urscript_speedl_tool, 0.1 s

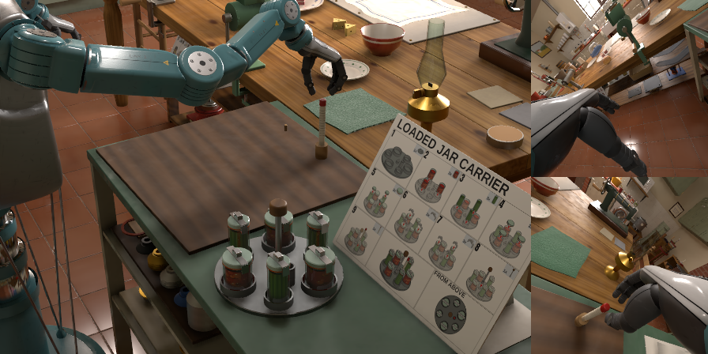R 121 841 1775, -1 100 -1, 98 1 22, 29, tips 15 25 124, 23 69 125, 6 69 125. L -548 899 2105, 0 100 0, -55 0 -83, 96, tips 15 12 123, 21 -106 124, 4 -106 125. Base. Camera 1036, -1 52 85, 100 1 0

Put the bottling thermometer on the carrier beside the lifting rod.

speedl(in_tool([0.006, 0.002, 0.005, 0.00, 0.00, 0.00]), a=5) # right
rq_move(176) # right
set_thumb([0.000, 0.000, 0.000]) # right
set_index([0.000, 0.000, 0.000]) # right
set_middle([0.000, 0.000, 0.000]) # right
speedl(in_tool([0.000, 0.000, 0.000, 0.00, 0.00, 0.00]), a=5) # left
rq_move(0) # left
set_thumb([0.000, 0.000, 0.000]) # left
set_index([0.000, 0.000, 0.000]) # left
set_middle([0.000, 0.000, 0.000]) # left
set_base([0.000, 0.000, 0.00])
